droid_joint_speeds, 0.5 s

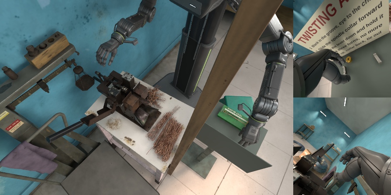R joints 2 12 -21 118 -6 -38 17, 536 -82 285, 64 17 -75, 72 20 67, 35, tips 12 15 105, 18 63 106, 3 63 105, -10 64 102, -23 65 92. L joints -37 39 31 93 46 -41 6, 294 571 94, -1 -1 -100, -90 -44 1, 36, tips 13 -15 105, 20 -64 106, 5 -64 105, -8 -34 56, -18 -33 50. Torso joints 859. Base. Camera 771 460 925, -33 -38 -87, -73 69 -2

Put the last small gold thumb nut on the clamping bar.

[-0.01, 0.00, 0.00, 0.01, -0.01, 0.00, 0.00, 0.56, 0.000, 0.000, 0.000, 0.000, 0.000, 0.000, 0.000, 0.000, 0.000, 0.000, 0.000, 0.000, 0.000, 0.000, 0.000, 0.53, -0.26, -0.07, -0.17, -0.82, -0.36, 0.68, 0.55, 0.000, 0.000, 0.000, 0.000, 0.000, 0.000, 0.000, 0.000, 0.000, 0.000, 0.000, 0.000, 0.000, 0.000, 0.000, 0.001, 0.000, 0.000, 0.000]
